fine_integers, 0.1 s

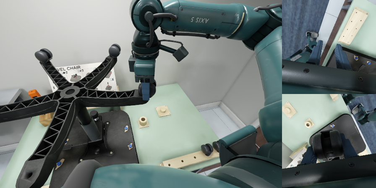R 359 -157 511, -3 -4 -100, -87 50 1, 47. L 198 473 336, 0 0 -100, 100 0 0, 30. Base. Head -22 44. Camera 106 -32 765, 67 -28 -69, -38 -92 0
35930,-15718,51118,15537,-26742,270,4745,19758,47272,33573,22209,22211,33,2980,0,0,0,-3915,7629

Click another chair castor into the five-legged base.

40282,-17669,51221,17742,-25559,459,3776,19770,47263,33554,22209,22211,32,2980,6,10,0,-3889,7637
